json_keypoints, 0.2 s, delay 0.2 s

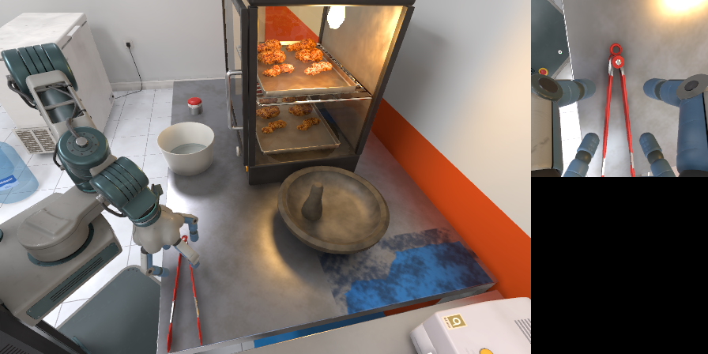R 192 -323 61, 16 -16 -98, -2 -99 15, 82, tips 0 -50 157, 51 0 157, 0 51 158, -51 0 158. Camera -7 -674 670, 62 37 -69, 54 -84 4
{"arm": {"points": [173.0, -304.3, 177.7, 192.7, -272.6, 52.7, 190.7, -373.5, 68.6], "thumb": [0.0, -50.3, 157.2], "index": [50.8, 0.0, 157.3], "middle": [0.0, 50.8, 157.7], "ring": [-51.3, 0.0, 157.7]}}

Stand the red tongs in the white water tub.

{"arm": {"points": [175.7, -306.9, 141.8, 195.2, -283.6, 18.0, 193.5, -368.5, 31.5], "thumb": [0.0, -42.0, 157.2], "index": [42.8, 0.0, 157.4], "middle": [0.0, 41.8, 157.7], "ring": [-42.3, 0.0, 157.8]}}
